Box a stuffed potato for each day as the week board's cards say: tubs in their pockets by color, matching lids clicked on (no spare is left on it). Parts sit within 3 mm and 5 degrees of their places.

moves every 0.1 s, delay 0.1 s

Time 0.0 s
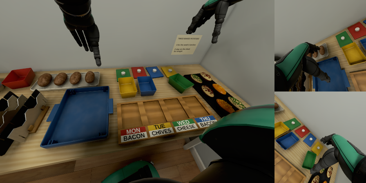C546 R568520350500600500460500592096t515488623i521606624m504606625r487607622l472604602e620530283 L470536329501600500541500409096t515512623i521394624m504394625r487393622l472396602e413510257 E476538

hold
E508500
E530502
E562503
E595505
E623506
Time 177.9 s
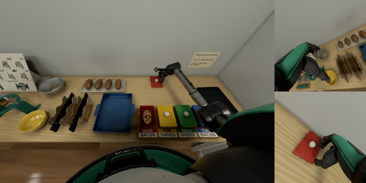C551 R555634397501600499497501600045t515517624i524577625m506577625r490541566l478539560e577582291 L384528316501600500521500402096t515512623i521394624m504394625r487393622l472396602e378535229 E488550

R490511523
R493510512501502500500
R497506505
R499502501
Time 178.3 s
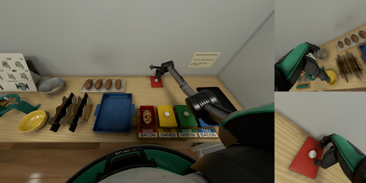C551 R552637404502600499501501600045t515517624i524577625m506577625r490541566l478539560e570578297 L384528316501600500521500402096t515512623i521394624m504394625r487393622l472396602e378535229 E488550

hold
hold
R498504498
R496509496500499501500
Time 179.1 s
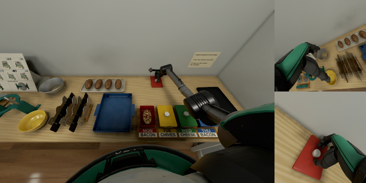C551 R550644403501600500500500600045t515517624i524577625m506577625r490541566l478539560e568579297 L384528316501600500521500402096t515512623i521394624m504394625r487393622l472396602e378535230 E488550

R500504500
hold
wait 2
Rt500506500i500496500m500495500
hold
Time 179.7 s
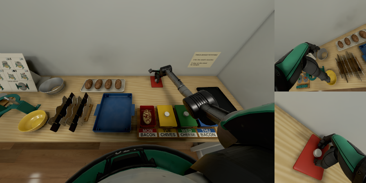C551 R550644403501600500500500600045t515517624i524577625m506577625r490541566l478539560e568579297 L384528316501600500521500402096t515512623i521394624m504394625r487393622l472396602e378535230 E488550

Ri500496500m500495500
Rt500505500i500496500m500495500
Rt500504500i500496500m500495500
Rt500504500i500496500m500495500
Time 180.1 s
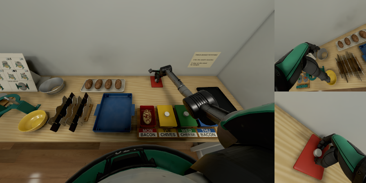C551 R550644403501600500500500600034t515522624i524571625m506570625r490541566l478539560e568579298 L384528316501600500521500402096t515512623i521394624m504394625r487393622l472396602e378535230 E488550

Rt500504500i500496500m500495500
Rt500504500i500496500m500495500
Rt500505500i500496500m500495500
Rt500505500i500496501m500495500
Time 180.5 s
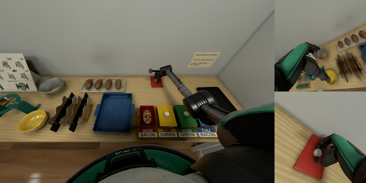C551 R550644403501600500500500600026t515524625i524566625m506564626r490541566l478539560e568579298 L384528316501600500521500402096t515512623i521394624m504394625r487393622l472396602e378535230 E488550

Rt500506500i500501501m500499500
Rt501506499i499499500m500497499
Rt501514496i499495498m500494497r500500498l501500498
Rt502521493i498490496m499489495r500500497
Rt502523493i499490497m499488495l501500497
Ri498489497r500500497
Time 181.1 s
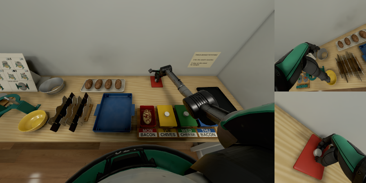C551 R550644403501600500500500600021t515527624i524565625m506562625r490541564l479539558e568579298 L384528316501600500521500402096t515512623i521394624m504394625r487393622l472396602e378535230 E488550

R500500500r500500497l501500497
R500496500t502522493
R500489500r500500497l500500498
R500480499l500500498
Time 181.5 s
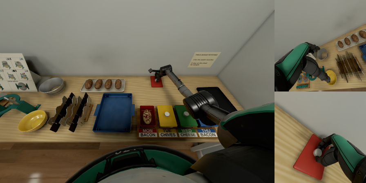C551 R550643403501600500500500600021t515527624i523565625m506562625r490540561l479539555e568579297 L384528316501600500521500402096t515512623i521394624m504394625r487393622l472396602e378535229 E488550

R498472493
R495465485r500501497l500501498
R492467473
R489473462
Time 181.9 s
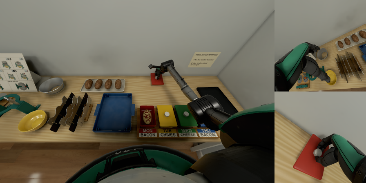C551 R549631398501600500500500600021t515528624i523565625m506562625r490541558l479540552e573582293 L384528316501600500521500402096t515512623i521394624m504394625r487393622l472396602e378535230 E488550

R486482455
R484490451r500501499l500501499
R484495450
R484498450
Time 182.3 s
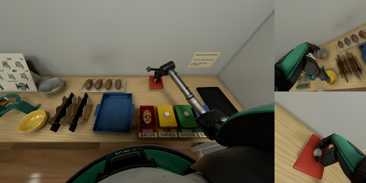C551 R542624377501600501501499600021t515528624i523565625m506562625r490542556l478541551e582591278 L384528316501600500521500402096t515512623i521394624m504394625r487393622l472396602e378535230 E488550

R485500450e513510470
R485501449
R484501449
R484501449
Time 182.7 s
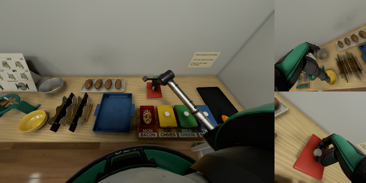C551 R536624355501600501501499600021t515528624i523565625m506562625r490542556l478541551e586595264 L384528316501600500521500402096t515512623i521394624m504394625r487393622l472396602e378535230 E488550

R484501450
R484501450
R484501450
R485501450498500500500
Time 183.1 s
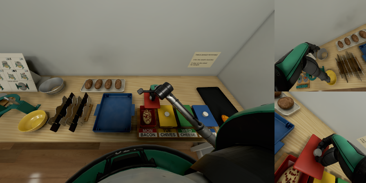C551 R530624336501600501501499600021t515528624i523565625m506562625r490542556l478541551e588597254 L384528316501600500521500402096t515512623i521394624m504394625r487393622l472396602e378535230 E488550

R486502453t501522493i499490497r499501500l500501500
R487503458e504498477
R489504466e504498482
R493506477
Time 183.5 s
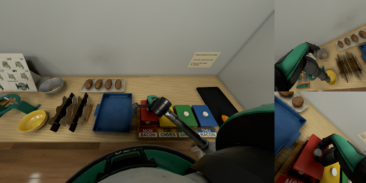C551 R524625317501600500501500600021t514528624i524565625m506562626r490543556l478542551e590597242 L384528316501600500521500402096t515512623i521394624m504394625r487393622l472396602e378536230 E488550

R496506487
hold
hold
R500500500
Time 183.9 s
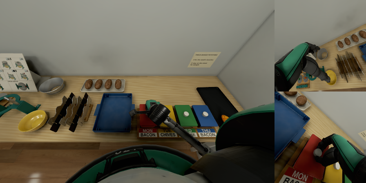C551 R523626312501600500501500600021t514528624i524565625m506562626r490543556l478542551e590597238 L384528316501600500521500402096t515512623i521394624m504394625r487393622l472396602e378535230 E488550

hold
R500500500500501500500
R499501501
R499502501
R500503501
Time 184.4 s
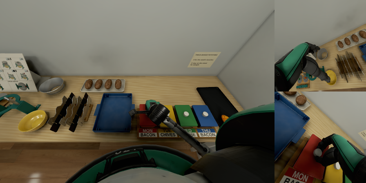C551 R522627313501600500502500600021t514528624i524565625m506562626r490543556l478542551e590597239 L384528316501600500521500402096t515512623i521394624m504394625r487393622l472396602e378535230 E488550

R500504500
R500504500
R500504500
R500504500
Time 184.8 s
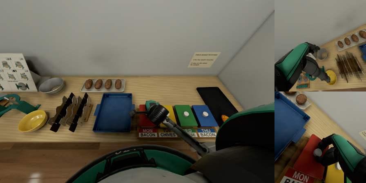C551 R522629313501600500502500600021t514528624i524565625m506562626r490543556l478542551e590597238 L384528316501600500521500402096t515512623i521394624m504394625r487393622l472396602e378535230 E488550

R500503500
hold
hold
R500505500
R500509500
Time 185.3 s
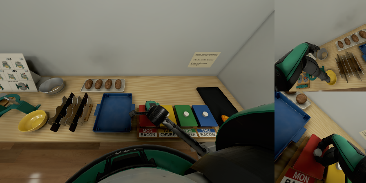C551 R522630313501600500502500600021t514527624i524564625m506562625r490543556l478542551e590597238 L384528316501600500521500402096t515512623i521394624m504394625r487393622l472396602e378535230 E488550

R501514500500500500500
R501517500t503523493
R501517500
hold
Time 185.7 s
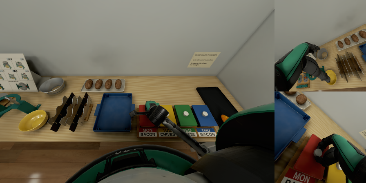C550 R522630314500600501502499600021t514527624i524564625m505562625r490543556l478542551e590597239 L384528316501600500521500402096t515512623i521394624m504394625r487393622l472396602e378535231 E488550

R500513500
R500508500
R501504500
R501501500
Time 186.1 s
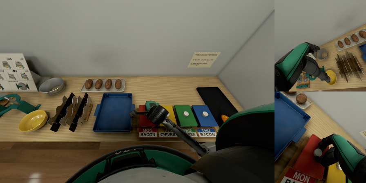C551 R522630313501600500502500600021t514527624i524564625m505562625r490543556l478542551e590597238 L384528316501600500521500402096t515512623i521394624m504394625r487393622l472396602e378535230 E488550

R500500500
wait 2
R500501500t501512497i499495499m500494498
Rt500499500i500499500m500499500
Ri500501500m500501500
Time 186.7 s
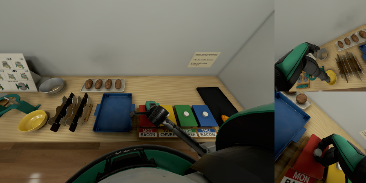C551 R523630313501600500502500600024t514526624i524565626m506563626r490543556l478542551e590597237 L384528316501600500521500402096t515512623i521394624m504394625r487393622l472396602e378535230 E488550

Rt500499500i500502500m500502500
Rt500498500i500502500m500503500
Rt500497500i500503500m500503500
Rt500491500i500509500m500512500r500499502l501498502
Rt501484499i500517499m500519499r500498506l500499503
Rt501478499i499523499m501526498r500499505l501498506
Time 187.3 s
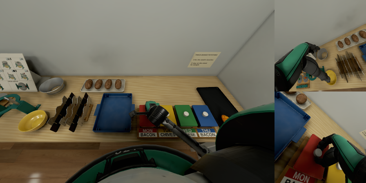C551 R522630313501600500502500600041t514518624i524574625m506574625r490542559l478541553e590597237 L384528316501600500521500402096t515512623i521394624m504394625r487393622l472396602e378535230 E488550

Rt502474498i498527497m501528497r500499503l500499504
Rt501481499i498527496m501528496r500500502
Rt500488500i499516499m500514500r500500502l500500502
Rt499496501i501505501m500503502r500500502
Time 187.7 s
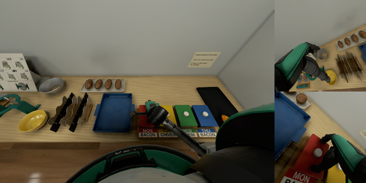C551 R522630313501600500502500600096t516492623i522607622m507607622r490541563l478540557e590597237 L384528316501600500521500402096t515512623i521394624m504394625r487393622l472396602e378535230 E488550

Rt499498501i501497503m500497503r500500502
Ri501496502m500497502r500500502l501500501
hold
R500495500m500498501l501500501
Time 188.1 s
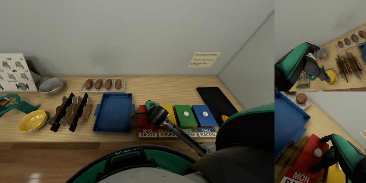C551 R523630313501600500502500600096t515490624i523604625m506605625r490541565l478540558e590597237 L384528316501600500521500402096t515512623i521394624m504394625r487393622l472396602e378535230 E488550

R500487500r500499501l500499501
R503478504
R509471511
R516467520e502499521
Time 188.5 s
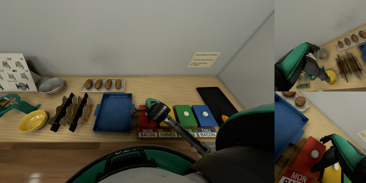C551 R524621315501600500502500600096t515490624i523604625m506603626r490540566l478539560e589597240 L384528316501600500521500402096t515512623i521394624m504394625r487393622l472396602e378535230 E488550

R521466529
R523467532
R523471530
R519476524
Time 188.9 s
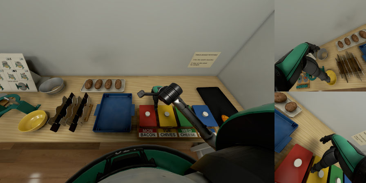C551 R532609326500600500502500600096t515490624i523604625m506603626r490540566l478539560e590597248 L384528316501600500521500402096t515512623i521394624m504394625r487393622l472396602e378535229 E488550

R514482518
R508489511
hold
R501499501
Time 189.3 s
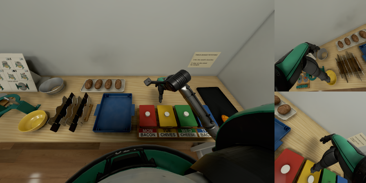C551 R537602333500600500502500600096t515490624i523604625m506603626r490540566l478539560e590596255 L384528316501600500521500402096t515512623i521394624m504394625r487393622l472396602e378535229 E488550

hold
hold
hold
hold
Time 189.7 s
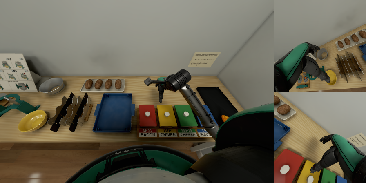C551 R538602333501600500502500600096t515490624i523604625m506603626r490540566l478539560e590596256 L384528316501600500521500402096t515512623i521394624m504394625r487393622l472396602e378535230 E488550

hold
hold
hold
hold
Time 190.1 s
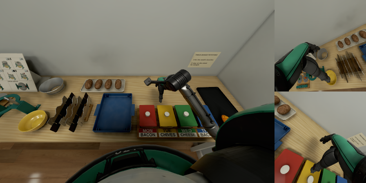C551 R538602333501600500502500600096t515490624i523604625m506603626r490540566l478539560e590596256 L384528316501600500521500402096t515512623i521394624m504394625r487393622l472396602e378535230 E488550

done
